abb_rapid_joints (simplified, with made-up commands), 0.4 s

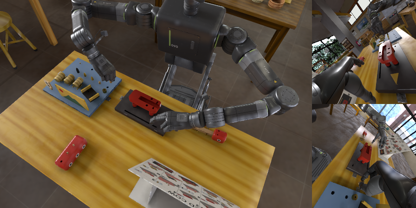R joints 96 81 -77 121 116 -67 -37, 385 -258 97, 2 1 -100, 27 96 2, 0, tips 15 37 124, 17 56 125, 6 45 63, -10 42 57, -22 42 51. L joints 83 53 -74 107 112 -38 -34, 501 73 81, 13 -41 -90, -27 86 -43, 96, tips 15 12 123, 23 -106 124, 6 -106 125, -10 -40 66, -21 -39 60. Torso joints 186. Base. Camera 916 205 900, -51 -21 -83, -40 91 1
T_ROB_R: MoveAbsJ [96.1,80.7,-77.1,120.8,116.3,-67.2,-37.3], v10, fine, tool0;
T_ROB_R: g_MoveTo 0.0;
T_ROB_R: Set_thumb [15.3,36.5,123.6];
T_ROB_R: Set_index [16.6,55.9,125.0];
T_ROB_R: Set_middle [6.5,45.0,62.9];
T_ROB_R: Set_ring [-10.2,41.6,56.7];
T_ROB_R: Set_little [-21.7,41.7,51.4];
T_ROB_L: MoveAbsJ [82.5,53.1,-73.9,106.8,111.8,-38.5,-34.4], v10, fine, tool0;
T_ROB_L: g_MoveTo 96.0;
T_ROB_L: Set_thumb [15.1,12.3,123.0];
T_ROB_L: Set_index [23.2,-105.6,124.3];
T_ROB_L: Set_middle [6.0,-106.2,125.3];
T_ROB_L: Set_ring [-9.7,-40.4,66.4];
T_ROB_L: Set_little [-21.5,-38.9,59.7];
Set_torso [186.3];
Set_base [0.0,0.0,0.0];

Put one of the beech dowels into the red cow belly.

T_ROB_R: MoveAbsJ [101.7,66.4,-79.8,123.7,105.1,-61.3,-12.5], v300, fine, tool0;
T_ROB_R: Set_thumb [17.0,46.8,120.5];
T_ROB_R: Set_index [18.1,45.6,121.3];
T_ROB_R: Set_middle [6.5,45.0,62.8];
T_ROB_R: Set_ring [-10.4,41.7,56.8];
T_ROB_R: Set_little [-21.1,40.8,51.9];
T_ROB_L: MoveAbsJ [82.4,53.1,-74.0,106.8,111.8,-38.4,-34.5], v10, fine, tool0;
T_ROB_L: Set_thumb [15.1,12.0,123.1];
T_ROB_L: Set_index [22.6,-105.7,124.2];
T_ROB_L: Set_middle [5.5,-106.2,125.3];
T_ROB_L: Set_ring [-9.8,-40.5,66.3];
T_ROB_L: Set_little [-21.4,-38.9,59.7];
Set_base [0.1,0.1,0.0];
